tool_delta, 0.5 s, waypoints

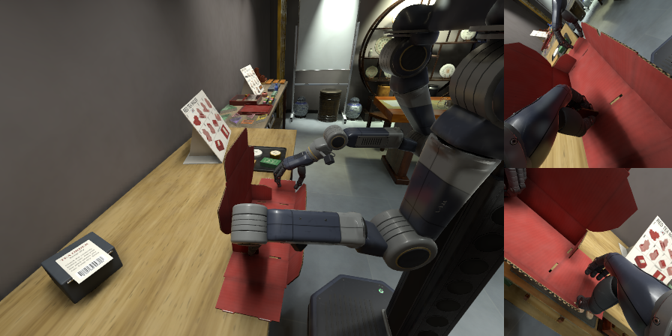R 117 483 713, -18 98 1, -98 -18 11, 47, tips 15 18 124, 21 79 125, 4 81 125, -13 82 122, -28 83 109. L -22 499 429, -22 97 5, -22 1 -98, 0, tips 17 -41 123, 23 -53 124, 3 -53 124, -12 -54 120, -27 -53 109. Base. Camera 1317, -2 49 87, 100 4 0

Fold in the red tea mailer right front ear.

R522470502486502486505t500495500i500502500m500499500r500500500 L504502511499502500500t503468482i497517491m501508496r500501500l500500500
